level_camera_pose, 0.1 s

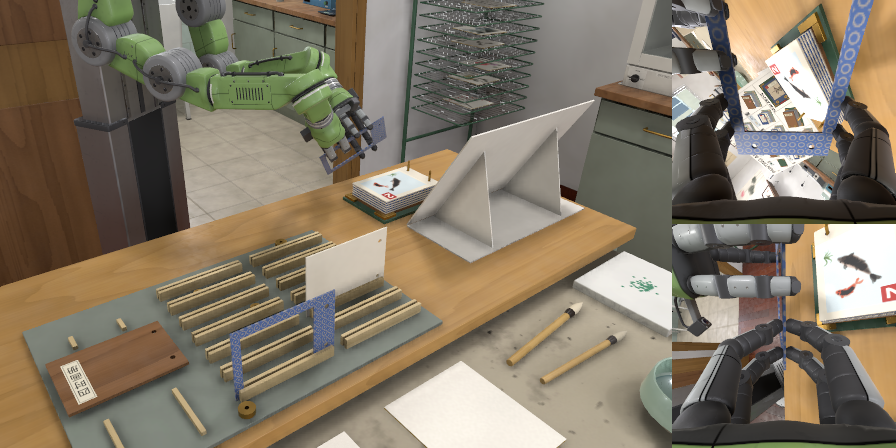R 5 507 1277, 21 72 66, 53 48 -70, 0, tips 19 -7 147, 18 8 147, -18 8 146, -18 -8 146. L 80 510 1343, 53 56 -64, 15 67 72, 119, tips 19 68 148, 18 -67 147, -18 -67 147, -18 68 147. Base. Camera 651, 1 49 87, 100 -2 0
R501627569521572566553548430000t500500500i500500500m500500500r500500500 L520628586553556436515567572119t500500500i500500500m500500500r500500500 B500500500

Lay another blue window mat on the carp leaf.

R501626569521572566553548430001t500499500i500501500m500501500r500499500 L520628586553556436515567572105t500482503i500529504m500529504r500471504
